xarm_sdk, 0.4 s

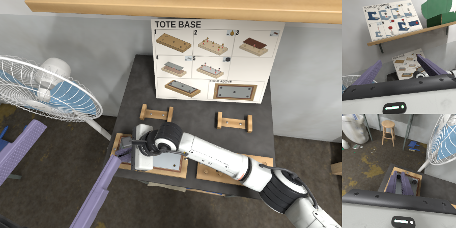R 568 184 54, 19 69 -69, 96 -27 0, 15. L 488 148 424, 75 -65 -7, -66 -75 -7, 128. Base. Camera 364 10 691, 42 -6 -90, -31 -95 -8
right.set_servo_cartesian([567.9, 183.7, 54.4, -180.0, -46.2, 74.3])
right.set_gripper_position(100)
left.set_servo_cartesian([488.0, 148.3, 424.0, -133.7, -84.2, -87.5])
left.set_gripper_position(850)
base.move(0.0, 0.0, 0.0)

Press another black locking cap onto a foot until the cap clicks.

right.set_servo_cartesian([567.7, 183.6, 56.7, -179.8, -46.1, 74.2])
right.set_gripper_position(200)
left.set_servo_cartesian([488.0, 148.2, 423.9, -133.8, -84.2, -87.4])
